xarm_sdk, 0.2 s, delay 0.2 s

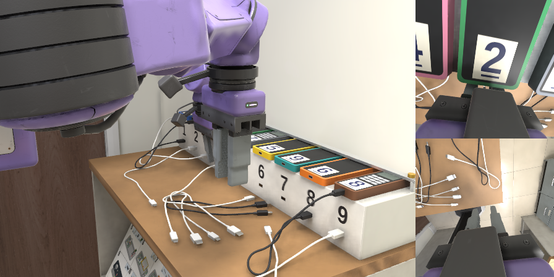R 371 -318 172, 0 0 -100, 0 -100 0, 26. L 557 62 50, 17 0 -98, -1 -100 0, 27. Base. Camera 73 -811 387, 45 85 -27, 88 -47 0
right.set_servo_cartesian([370.9, -317.5, 171.5, -180.0, 0.0, 0.2])
right.set_gripper_position(238)
left.set_servo_cartesian([556.8, 61.7, 49.7, -179.8, -10.0, -0.4])
left.set_gripper_position(243)
base.move(0.0, 0.0, 0.0)

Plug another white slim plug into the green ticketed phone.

right.set_servo_cartesian([370.3, -317.3, 171.8, -180.0, -0.1, 0.2])
left.set_servo_cartesian([504.7, 42.5, 69.1, -178.7, -8.0, -21.1])
